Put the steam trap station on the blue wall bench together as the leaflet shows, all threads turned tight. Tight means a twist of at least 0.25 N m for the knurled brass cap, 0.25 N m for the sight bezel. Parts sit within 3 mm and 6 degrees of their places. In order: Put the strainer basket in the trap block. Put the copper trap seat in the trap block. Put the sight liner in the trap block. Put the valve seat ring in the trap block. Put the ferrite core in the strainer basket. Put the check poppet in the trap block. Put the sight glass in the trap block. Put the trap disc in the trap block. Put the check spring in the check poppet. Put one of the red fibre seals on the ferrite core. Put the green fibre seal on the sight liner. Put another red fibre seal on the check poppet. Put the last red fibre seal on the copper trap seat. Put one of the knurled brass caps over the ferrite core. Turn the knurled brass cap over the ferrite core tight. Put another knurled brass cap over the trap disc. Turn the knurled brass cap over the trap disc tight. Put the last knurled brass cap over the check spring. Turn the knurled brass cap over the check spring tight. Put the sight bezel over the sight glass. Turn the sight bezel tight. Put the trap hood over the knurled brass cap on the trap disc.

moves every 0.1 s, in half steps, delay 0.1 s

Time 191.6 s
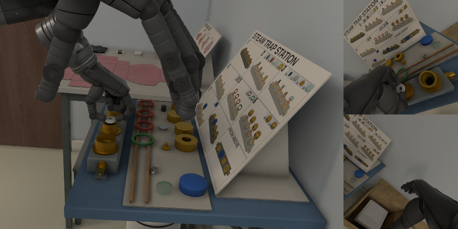C524 R491526318500600500599500511096t515488623i521606624m504606625r487607622l472604602e429530271 L475583414500600500401500483009t517470606i518436607m506456569r490459561l479460555e436523488

hold
hold
hold
L499500504
L500502506
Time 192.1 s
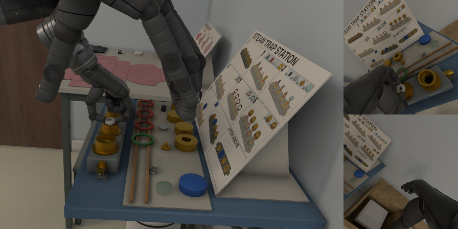C524 R491526318500600500599500511096t515488623i521606624m504606625r487607622l472604602e429530271 L475583414499600500401499483009t517470606i518436607m506456569r490459561l479460555e435523488

hold
hold
hold
L497498501500496500500t500499500i500501500
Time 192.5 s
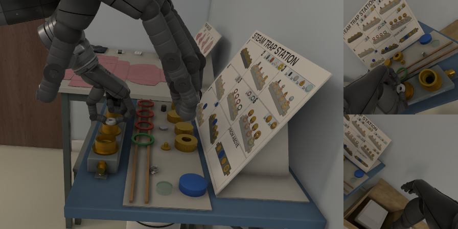C524 R491526318500600500599500511096t515488623i521606624m504606625r487607622l472604602e429530271 L476584415499600500401499483009t517470606i518436607m506456569r490459561l479460555e435524488

L497498501500492500500t500499500
Lt500501500i500499500
L499496504
L509488511501492498500t500502500i500498500
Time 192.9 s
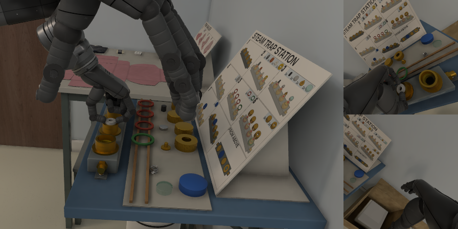C524 R491526318500600500599500511096t515488623i521606624m504606625r487607622l472604602e429530271 L476584415499600500402499480010t517471607i518435608m506456569r490459561l479460555e436523487

L522480522501482498500t500503500i500497500
L540484534500456500500t499505501i499496500m500500501r500500501l500500501e508490482
L555496543500432500500t499504500m500500503r500500502l500500502e517492468
L562506547500416500500t500502500m500500504l501501502e525502455
